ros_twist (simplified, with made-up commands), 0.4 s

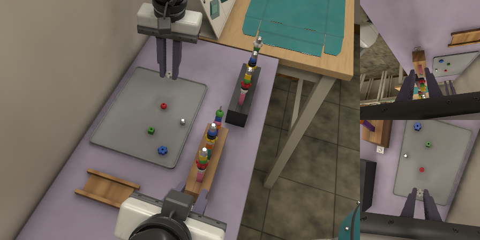R 518 -384 70, 1 -1 -100, 100 3 1, 20. L 384 -72 111, -5 -70 -71, 100 -7 -1, 28. Base. Camera 355 151 605, 14 -59 -79, -96 -27 3

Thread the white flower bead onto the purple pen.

right_twist: {linear: {x: -0.110, y: 0.110, z: 0.102}, angular: {x: 0.00, y: -0.01, z: 1.30}}
right_gripper: {position: 0.000}
left_twist: {linear: {x: 0.000, y: 0.000, z: 0.000}, angular: {x: 0.00, y: 0.00, z: 0.00}}
left_gripper: {position: 0.028}
cmd_vel: {linear: {x: 0.000, y: 0.000}, angular: {z: 0.000}}
